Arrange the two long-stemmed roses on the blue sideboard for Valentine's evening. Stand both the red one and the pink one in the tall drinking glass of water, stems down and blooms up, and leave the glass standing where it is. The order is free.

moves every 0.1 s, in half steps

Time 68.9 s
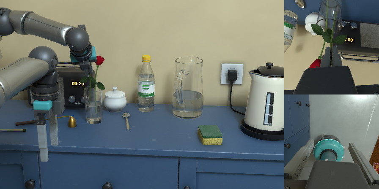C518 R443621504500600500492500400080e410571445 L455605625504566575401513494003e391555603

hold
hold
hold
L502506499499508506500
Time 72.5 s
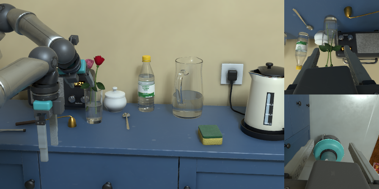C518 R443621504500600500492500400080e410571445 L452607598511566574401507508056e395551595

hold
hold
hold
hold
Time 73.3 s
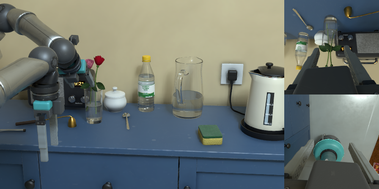C518 R443621504500600500492500400080e410571445 L452607598511566574401507508056e395551595

hold
hold
hold
hold
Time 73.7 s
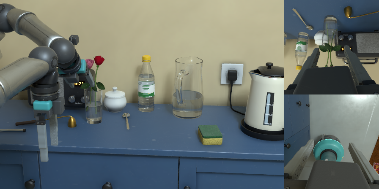C518 R443621504500600500492500400080e410571445 L452607598511566574401507508056e395551595

hold
hold
hold
hold
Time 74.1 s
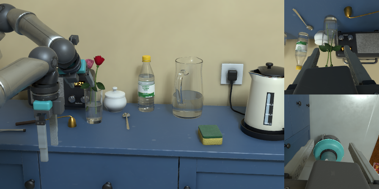C518 R443621504500600500492500400080e410571445 L452607598511566574401507508056e395551595

done
